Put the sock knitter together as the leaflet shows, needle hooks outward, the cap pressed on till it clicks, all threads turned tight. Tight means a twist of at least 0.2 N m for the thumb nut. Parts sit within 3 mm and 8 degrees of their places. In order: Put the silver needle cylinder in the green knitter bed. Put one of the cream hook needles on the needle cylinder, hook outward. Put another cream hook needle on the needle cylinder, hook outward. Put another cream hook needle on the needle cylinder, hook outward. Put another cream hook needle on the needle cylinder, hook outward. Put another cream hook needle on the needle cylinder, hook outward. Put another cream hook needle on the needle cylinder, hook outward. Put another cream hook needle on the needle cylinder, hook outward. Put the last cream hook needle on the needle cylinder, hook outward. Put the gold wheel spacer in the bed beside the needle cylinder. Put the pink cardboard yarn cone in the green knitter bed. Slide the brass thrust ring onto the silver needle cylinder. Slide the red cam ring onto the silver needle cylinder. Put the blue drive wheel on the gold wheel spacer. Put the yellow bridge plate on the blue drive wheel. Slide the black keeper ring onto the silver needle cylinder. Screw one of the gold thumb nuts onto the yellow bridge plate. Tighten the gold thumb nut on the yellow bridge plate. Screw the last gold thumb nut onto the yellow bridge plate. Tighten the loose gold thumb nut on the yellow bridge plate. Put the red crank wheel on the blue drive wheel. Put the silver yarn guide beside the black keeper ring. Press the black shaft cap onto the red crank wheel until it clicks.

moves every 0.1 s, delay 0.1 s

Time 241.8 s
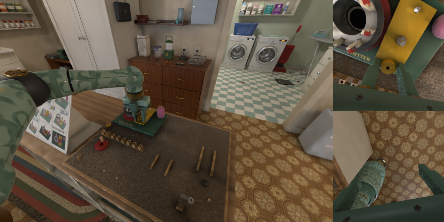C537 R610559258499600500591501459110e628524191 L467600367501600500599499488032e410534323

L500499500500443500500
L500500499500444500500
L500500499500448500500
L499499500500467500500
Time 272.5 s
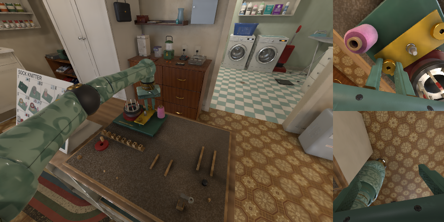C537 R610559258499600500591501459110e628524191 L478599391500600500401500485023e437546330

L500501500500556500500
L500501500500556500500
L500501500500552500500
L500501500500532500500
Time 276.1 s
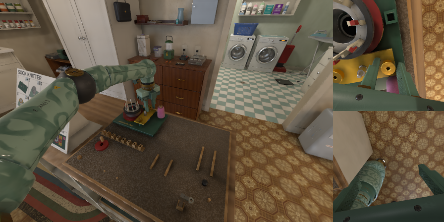C537 R610559258499600500591501459110e628524191 L478600390500600500569500572032e438536330

L500499500500468500500
L499499500500489500468
hold
hold
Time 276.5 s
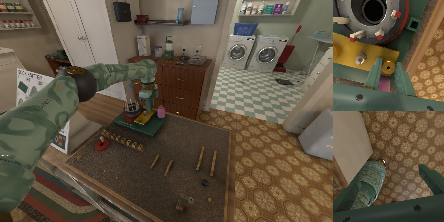C537 R610559258499600500591501459110e628524191 L478600390500600500535500594024e438534330

hold
L500500500500505500500
L500500500500525500500
L500500500500546500500
L500500500500555500500e498503500
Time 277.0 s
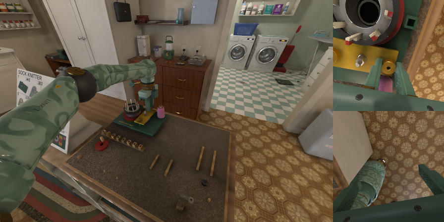C537 R610559258499600500591501459110e628524191 L478600390500600500551500586024e438535330

L500500500500556500500
L500500500500556500500
L500500500500556500500
L500500500500557500500
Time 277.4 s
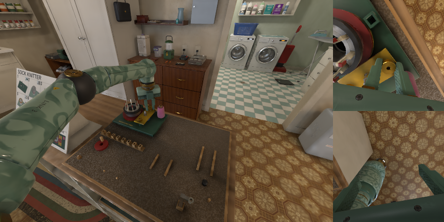C537 R610559258499600500591501459110e628524191 L477600390500600500600500508024e437538330

L500500500500557500500
L500500500500556500500e500503500
L500500500500557500500
L501500500500557500500
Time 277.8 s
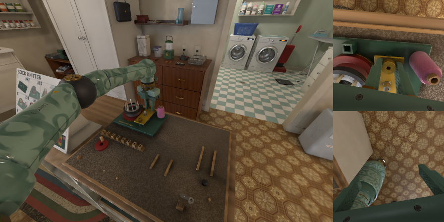C537 R610559258499600500591501459110e628524191 L477600390500600500577500437024e437539330

L501500500500556500500
L501500500500556500500
L501500500500557500500
L501500500500557500500e501503500
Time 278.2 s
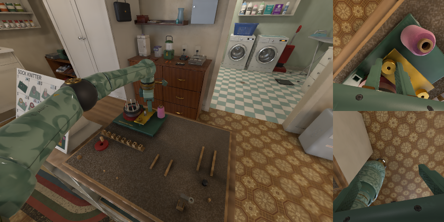C537 R610559258499600500591501459110e628524191 L478600390500600501490501401024e437543330

L501500500500556500500
L501500499500556500500
L501500499500557500500
L501500499500557500500
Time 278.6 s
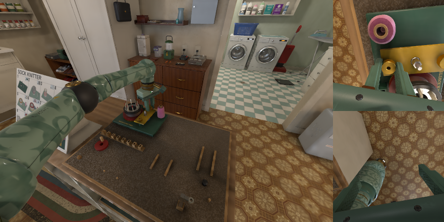C537 R610559258499600500591501459110e628524191 L478600390500600501424501435024e437544330

L501500499500556500500
L500500499500556500500e502502500
L500500499500557500500
L500500499500556500500
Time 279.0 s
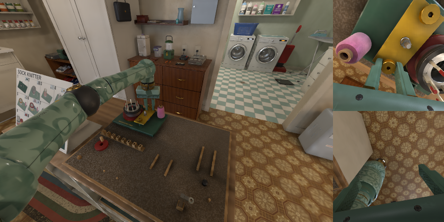C537 R610559258499600500591501459110e628524191 L478600391501600501401501517024e437547330

L500500499500553500500
L500500499500533500500
L500500499500511500500
hold
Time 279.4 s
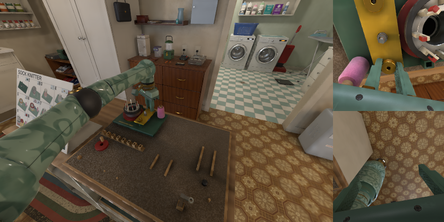C537 R610559258499600500591501459110e628524191 L478600391501600501437500578024e438549330

hold
L500500499500500500510
L500500499500500500507
hold
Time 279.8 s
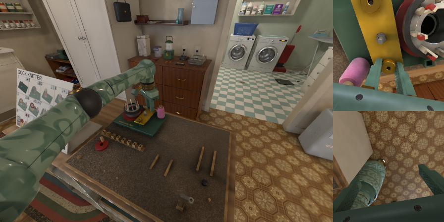C537 R610559258499600500591501459110e628524191 L478600391501600500437500578034e438549330

hold
L499499500500487500500
L500499500500464500500
L500499500500448500500e498493501
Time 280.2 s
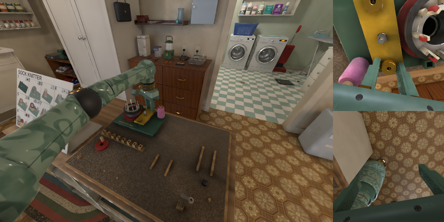C537 R610559258499600500591501459110e628524191 L478600391501600500431500573031e438549330

L500499499500444500500
L499499499500444500500
L500499500500443500500
L500499500500443500500
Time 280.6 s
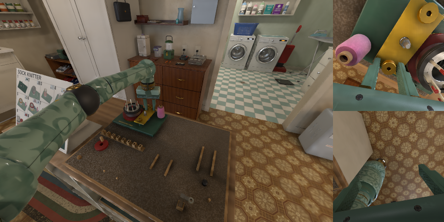C537 R610559258499600500591501459110e628524191 L478600390501600501400501499031e437546330

L500499500500444500500
L499499499500443500500e499492501
L500499499500443500500
L500499500500443500500
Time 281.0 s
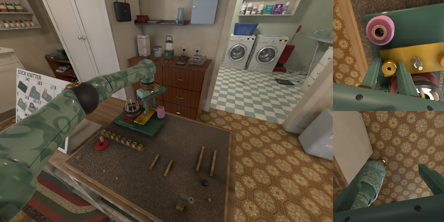C537 R610559258499600500591501459110e628524191 L478600390500600501437501422031e437544330

L500500499500444500500
L499499500500443500500
L499499500500443500500
L500499499500444499500e499492500
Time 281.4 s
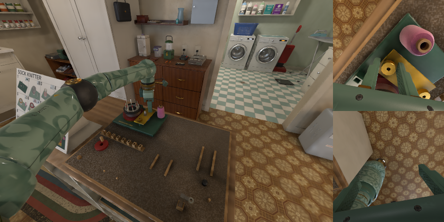C537 R610559258499600500591501459110e628524191 L478600390500600501519501402031e437542330

L500499499500444500500
L499499499500444500500
L500500499500444500500
L500499500500443499500
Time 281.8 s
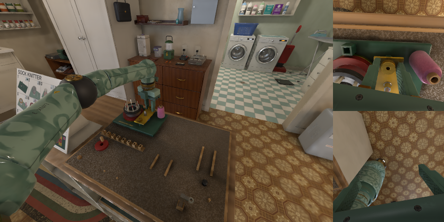C537 R610559258499600500591501459110e628524191 L478600390500600501587500451031e437539330

L500499500500443499500e501492500
L499499499500444500500
L500499499500444500500
L501499500500444500500
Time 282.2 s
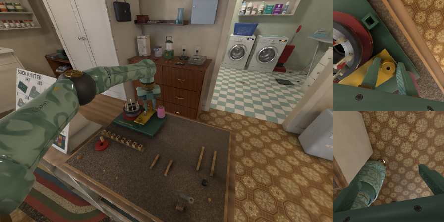C537 R610559258499600500591501459110e628524191 L477600390500600500589500546031e437536330

L500499500500443500500
L500500499500457500500e502493499
L499499499500481500500
L499499500500495500468
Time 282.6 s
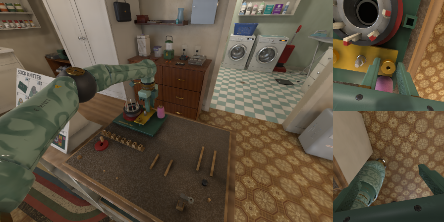C537 R610559258499600500591501459110e628524191 L478600390500600500538500593031e439534330

hold
hold
hold
L500500500500513500500
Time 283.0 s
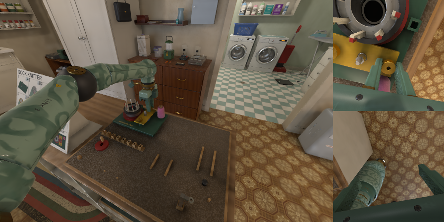C537 R610559258499600500591501459110e628524191 L477600390500600500536500593025e439534330

L500500500500536499500
L500500500500552499500
L500500500500556500500
L500500500500557500500
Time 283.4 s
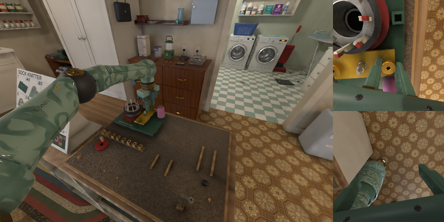C537 R610559258499600500591501459110e628524191 L478600390500600500574500567025e438536330

L500500500500557500500e498504499
L500500500500556500500
L500500500500556500500
L500500500500557500500
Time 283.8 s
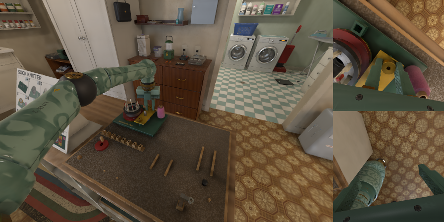C537 R610559258499600500591501459110e628524191 L477600390500600500599500486025e437538330

L500499500500556500500
L500499500500556500500e500503500
L500499500500557500500
L500499500500557500500
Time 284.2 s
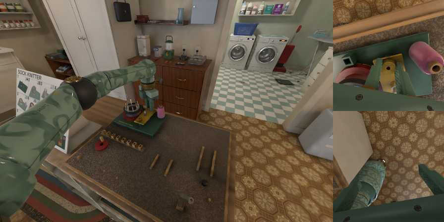C537 R610559258499600500591501459110e628524191 L478600390500600500553500415025e437541330

L500499500500556500500
L500500500500556500500
L500500500500557500500
L500500500500557500500e501502500
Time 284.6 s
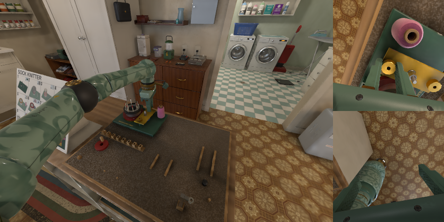C537 R610559258499600500591501459110e628524191 L478600390500600501469501405025e437544330

L501500500500556500500
L500500500500556500500
L500500500500557500500
L500500499500556500500
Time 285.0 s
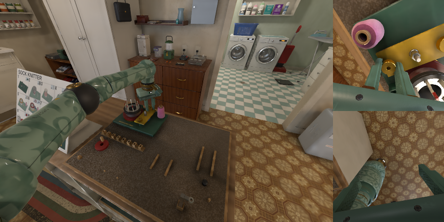C537 R610559258499600500591501459110e628524191 L478600391501600501404501474025e437546330

L500500499500556500500
L500500499500556500500
L500500499500556500500e502503501
L500500499500544500500
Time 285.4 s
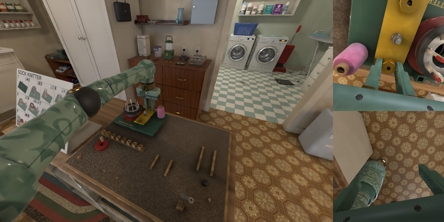C537 R610559258499600500591501459110e628524191 L478600390501600501412500547025e437548330

L500500500500521500500
hold
hold
hold
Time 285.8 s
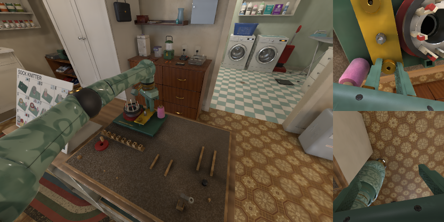C537 R610559258499600500591501459110e628524191 L478600391501600500437500578025e438549330

L500500499500500500510
L500500499500500500507
L500499500
hold
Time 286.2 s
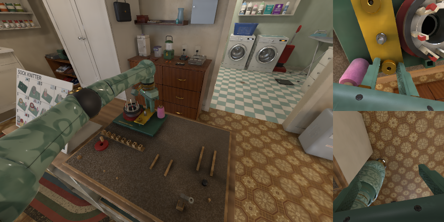C537 R610559258499600500591501459110e628524191 L478600390501600500437500578032e437549330

L500499500500487500500
L500500499500464500500
L500499499500448500500
L499499500500444500500e498493501
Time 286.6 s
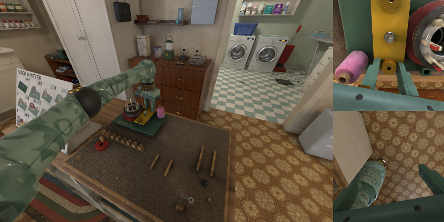C537 R610559258499600500591501459110e628524191 L478600390501600500414501550032e438548330

L499499500500443500500
L500499499500443500500
L500499499500444500500
L499499500500444500500
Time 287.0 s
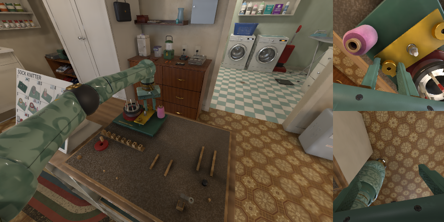C537 R610559258499600500591501459110e628524191 L478600390501600500406501466032e437546330

L499500500500443500500e501493501
L500500499500444500500
L500498499500444500500
L500499499500443500500
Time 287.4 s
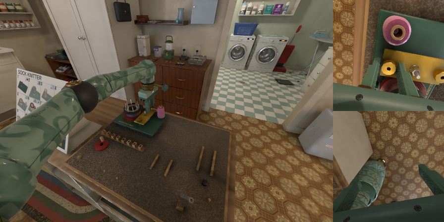C537 R610559258499600500591501459110e628524191 L478600390500600501465501406032e437544330

L500500500500443500500
L500499500500444500500e501492500
L499499499500444500500
L499499499500443499500
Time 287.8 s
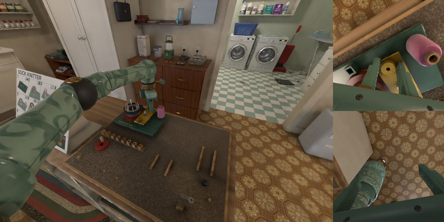C537 R610559258499600500591501459110e628524191 L478600390500600501559501419032e437540330

L500499500500443499500
L500499500500444500500
L500499499500444500500
L500499499500444500500e502492500
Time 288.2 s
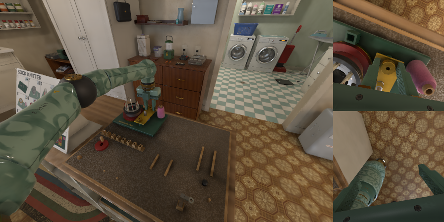C537 R610559258499600500591501459110e628524191 L478600390500600501598500482032e437539330

L499500500500443499500
L500499500500443499500
L500499499500444500500
L500499499500444500500e503491500
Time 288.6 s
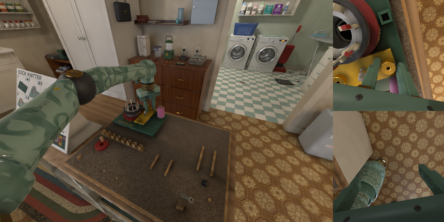C537 R610559258499600500591501459110e628524191 L478601390500600500576500564032e437536330

L500499499500457500500
L500499500500480500500
L499500500500495500468
hold
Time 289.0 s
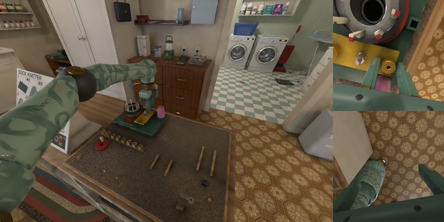C537 R610559258499600500591501459110e628524191 L478601390500600500536500593023e439534330

hold
hold
L500499500500514500500
L500499500500537500500
L500499500500551500500
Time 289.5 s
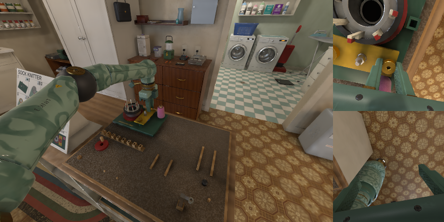C537 R610559258499600500591501459110e628524191 L478601390500600500544500590023e438534330

L500499500500556500500
L500499500500557500500
L500499500500557500500e499504500
L500499500500557500500
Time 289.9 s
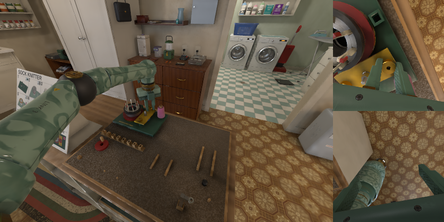C537 R610559258499600500591501459110e628524191 L478601390500600500596500529023e437538330

L500499500500557500500
L500499500500557500500
L501499500500557500500
L501499500500557500500e502503501
